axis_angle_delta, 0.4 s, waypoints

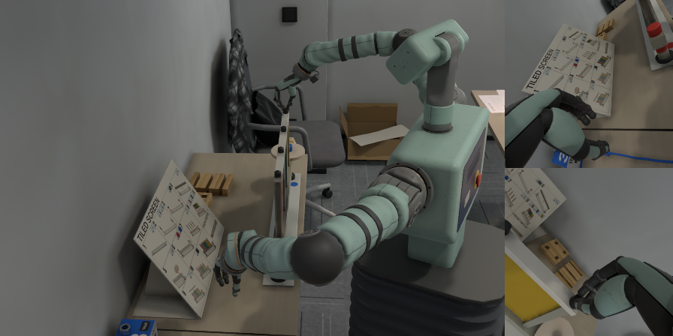R 582 -359 340, 1 0 -100, 91 41 1, 3, tips 14 31 105, 18 47 105, 3 47 104. L 364 363 203, 0 0 -100, -90 44 0, 34, tips 13 -16 105, 20 -63 105, 5 -63 105. Base. Camera -264 1268 1146, 45 -74 -49, -87 -50 -4

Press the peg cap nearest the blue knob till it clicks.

right position: -0.1 0.0 -1.0; rotation: -0.13 0.64 0.76 0.5; gripper: 0.0; thumb: -0.1 0.4 0.0; index: 0.0 0.1 0.1; middle: 0.0 0.0 0.2
left position: -0.1 0.1 0.0; gripper: 3.5; thumb: 0.0 0.0 0.0; index: 0.0 -0.1 0.0; middle: 0.0 0.0 0.0
base: 0.0 0.0 0.0
